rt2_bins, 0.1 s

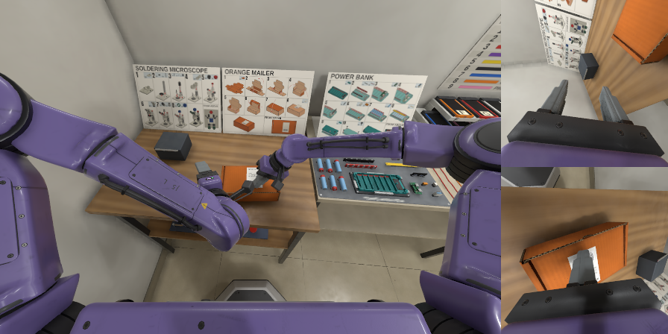R 474 -22 903, 0 50 -87, 0 87 50, 0. L 419 138 1024, 82 43 -38, -42 0 -91, 60. Base. Head 0 52. Camera 125 0 1437, 62 0 -78, 0 -100 0

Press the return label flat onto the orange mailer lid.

0 128 128 128 128 128 128 255 128 128 128 128 128 128 92 128 128 128 128 128
